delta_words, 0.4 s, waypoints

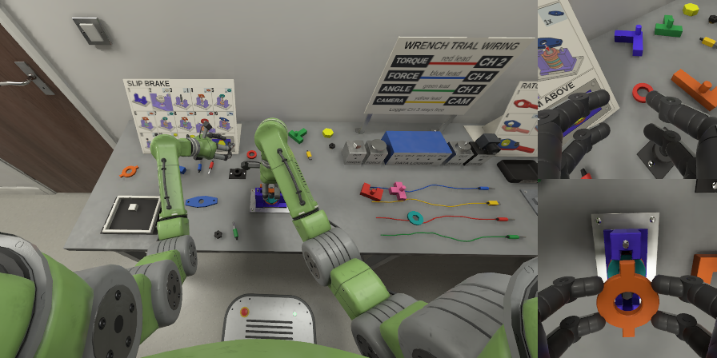R 9 653 391, 0 100 1, 1 -1 100, 39, tips 19 -27 131, 18 28 130, -18 29 131, -18 -28 130. L -164 641 568, 53 62 58, 74 0 -67, 33, tips 18 25 147, 18 -25 146, -18 -25 146, -18 25 146. Base. Head 2 57. Camera 759, 0 84 55, 100 0 0

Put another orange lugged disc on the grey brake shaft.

R down 26 near 1 tipaway 1 tipright 1 close 15t500504499i500496499m500495498r500505499 L right 0 tipaway 0 open 1i500500500m500500500r500501500 B500500500
